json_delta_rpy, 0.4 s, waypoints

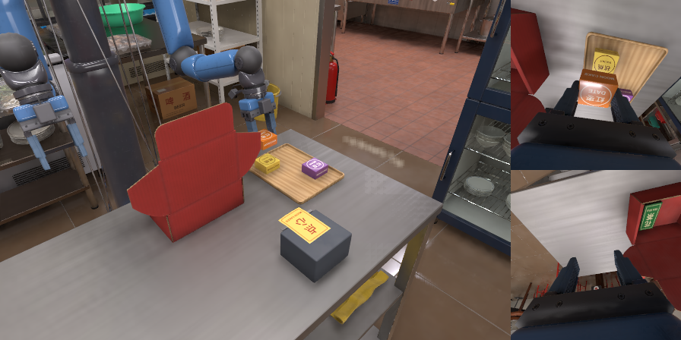R 453 -256 248, 41 0 -91, 1 100 0, 65. L 519 254 129, 26 1 -97, 0 100 1, 57. Base. Camera 1197 -325 635, -64 51 -58, 64 77 -3

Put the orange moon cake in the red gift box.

{"right": {"position": {"x": -0.2, "y": 0.0, "z": 0.1}}, "left": {"position": {"x": 15.1, "y": -145.3, "z": 8.6}, "rotation": {"roll": -0.2, "pitch": 0.0, "yaw": -0.1}, "grip": 0.58}, "base": {"forward": 0.0, "left": 0.2, "turn_left": 0.0}}
